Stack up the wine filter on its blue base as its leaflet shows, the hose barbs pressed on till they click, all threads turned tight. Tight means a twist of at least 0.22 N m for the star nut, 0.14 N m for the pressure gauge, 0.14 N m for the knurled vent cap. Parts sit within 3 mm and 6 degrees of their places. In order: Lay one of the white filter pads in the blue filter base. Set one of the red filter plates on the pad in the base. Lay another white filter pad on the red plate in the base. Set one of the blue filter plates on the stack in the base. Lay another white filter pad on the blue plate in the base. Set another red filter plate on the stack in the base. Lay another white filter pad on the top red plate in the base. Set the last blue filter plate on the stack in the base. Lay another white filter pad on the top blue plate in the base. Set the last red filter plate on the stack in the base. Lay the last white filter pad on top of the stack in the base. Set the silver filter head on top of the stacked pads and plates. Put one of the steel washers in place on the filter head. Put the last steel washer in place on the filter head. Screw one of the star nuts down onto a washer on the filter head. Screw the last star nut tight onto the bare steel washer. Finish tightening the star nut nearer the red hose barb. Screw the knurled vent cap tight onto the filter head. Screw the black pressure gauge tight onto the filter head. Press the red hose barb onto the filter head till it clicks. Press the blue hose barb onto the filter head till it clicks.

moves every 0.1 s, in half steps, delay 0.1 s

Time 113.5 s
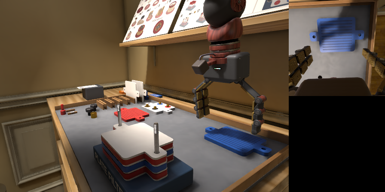C513 R553545354512599508553500415132e488390327

hold
hold
hold
R497518497
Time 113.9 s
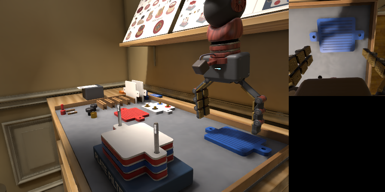C513 R553545354511599507553500415132e488390327

R498540496
R497548495
R503536497
R500528497
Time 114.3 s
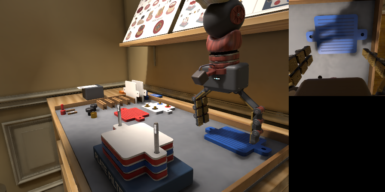C513 R553552354511599507553500415132e490396327

R497524497
R497514497
hold
hold
